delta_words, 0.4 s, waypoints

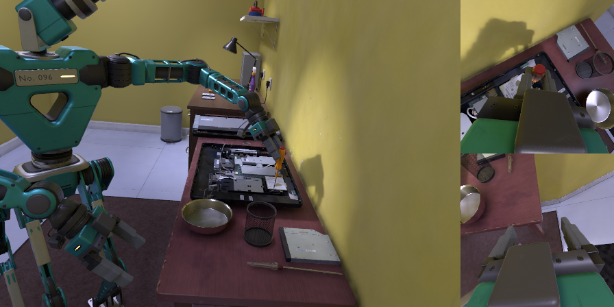R -169 464 504, 74 67 6, 3 6 -100, 94. L 196 381 945, 54 71 -45, -64 0 -76, 24. Camera 549, 3 38 92, 100 -8 0

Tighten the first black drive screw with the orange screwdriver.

R right 0 L left 1 ccw 29 close 24
